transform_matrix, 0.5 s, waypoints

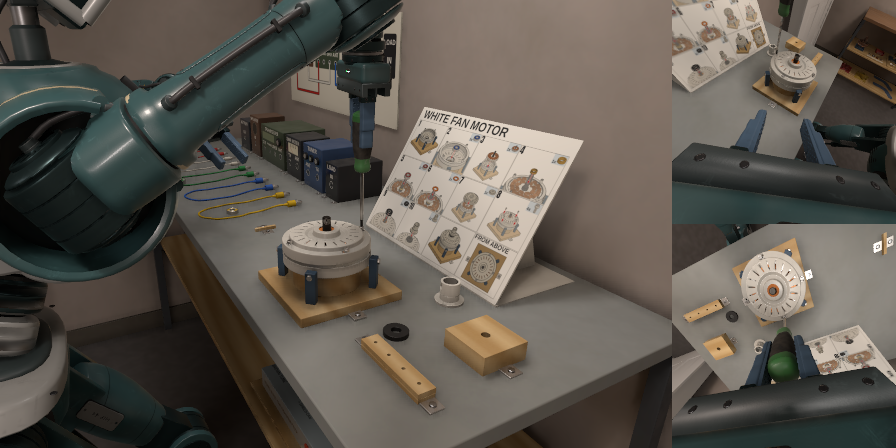R 476 -16 265, 1 1 -100, 14 99 1, 29. L 325 230 194, 33 -77 -55, -92 -40 1, 48. Base. Camera 50 -731 436, 44 82 -36, 88 -47 0
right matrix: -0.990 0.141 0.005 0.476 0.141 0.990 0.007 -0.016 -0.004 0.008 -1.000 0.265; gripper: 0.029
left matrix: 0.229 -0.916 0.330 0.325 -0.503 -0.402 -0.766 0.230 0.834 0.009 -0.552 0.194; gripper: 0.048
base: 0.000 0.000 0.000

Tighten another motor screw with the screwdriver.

right matrix: -0.276 0.961 -0.002 0.477 0.961 0.276 0.001 -0.013 0.002 -0.001 -1.000 0.262; gripper: 0.001
left matrix: 0.229 -0.916 0.330 0.325 -0.503 -0.402 -0.766 0.230 0.834 0.009 -0.552 0.193
